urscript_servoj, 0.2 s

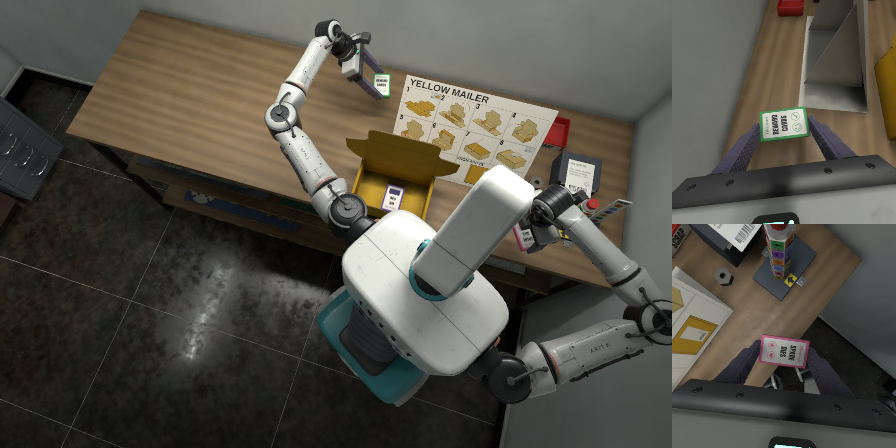R joints 102 25 -88 110 -87 97 -66, 419 -82 936, 15 -8 -99, -50 -86 0, 84. L joints 86 83 -82 62 -59 80 -69, 484 565 920, 41 -42 -81, -72 -70 0, 87. Torso joints 288. Base. Camera -175 -23 2035, 20 27 -94, 74 -67 -4
servoj([1.7797, 0.4432, -1.5428, 1.9127, -1.5127, 1.6870, -1.1499]) # right
rq_move(89) # right
servoj([1.5027, 1.4542, -1.4274, 1.0876, -1.0357, 1.3919, -1.2014]) # left
rq_move(81) # left
set_torso([0.288])
set_base([0.000, 0.000, 0.0000])

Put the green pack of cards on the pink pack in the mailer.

servoj([1.7812, 0.4413, -1.5422, 1.9147, -1.5120, 1.6881, -1.1463]) # right
rq_move(94) # right
servoj([1.5024, 1.4574, -1.4274, 1.0885, -1.0333, 1.3915, -1.2033]) # left
rq_move(87) # left
set_base([-0.008, 0.000, 0.0420])
